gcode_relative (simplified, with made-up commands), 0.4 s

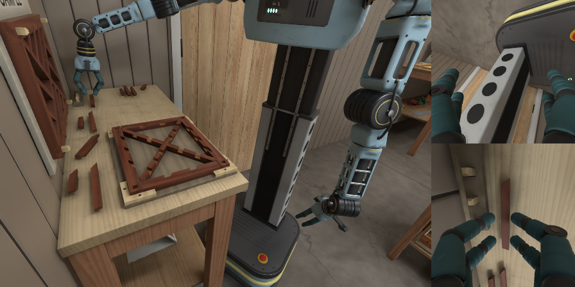R 387 -661 925, 13 -5 -99, -90 42 -14, 20, tips 19 -18 131, 19 18 131, -19 18 131, -19 -18 131. L 26 232 562, -51 -32 -80, 84 -37 -39, 112, tips 19 66 131, 19 -66 131, -19 -66 131, -19 66 131. Base. Camera 760 237 1220, -70 -49 -52, -60 80 6

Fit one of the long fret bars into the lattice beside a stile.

T1 G91 G1 X0.1 Y-0.3 Z-0.3 A0.0 B0.0 C0.0 S19.7
